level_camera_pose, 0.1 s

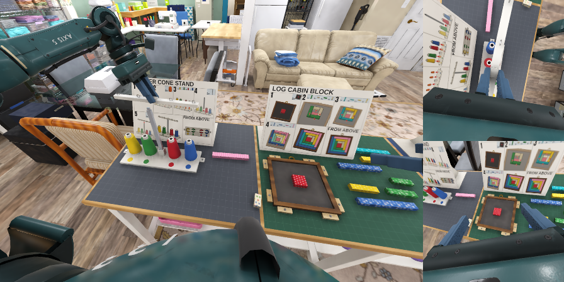R 389 239 211, -17 65 74, 97 -1 23, 110. L -194 257 472, 37 93 -7, -20 0 -98, 15. Base. Head 12 44. Camera 565, 0 70 72, 100 0 0
R597560303483565574597499523110 L451564368537593493480500402015 B500500500 E500500

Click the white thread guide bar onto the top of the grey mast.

R598560303483565574597500523110 L452564368537593493480500402000 B491512517
